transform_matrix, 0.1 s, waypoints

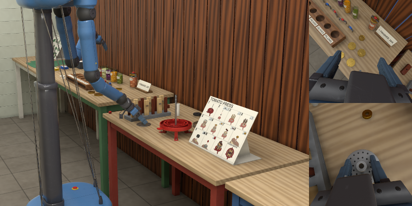R 485 -150 785, 66 -18 -73, -26 -97 0, 48. L 461 512 1195, 53 41 -74, 62 -79 0, 94. Base. Camera -915 -2799 1673, 47 85 -25, 87 -49 0
right matrix: 0.708 -0.260 0.657 0.485 -0.189 -0.966 -0.179 -0.150 0.681 0.003 -0.732 0.785; gripper: 0.048
left matrix: 0.587 0.615 0.526 0.461 0.456 -0.788 0.413 0.512 0.668 -0.002 -0.744 1.195; gripper: 0.094
base: 0.000 0.000 0.000

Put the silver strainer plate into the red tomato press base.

right matrix: 0.712 -0.256 0.654 0.484 -0.187 -0.967 -0.175 -0.150 0.677 0.002 -0.736 0.782
left matrix: 0.589 0.612 0.528 0.460 0.453 -0.791 0.412 0.511 0.669 -0.004 -0.743 1.196
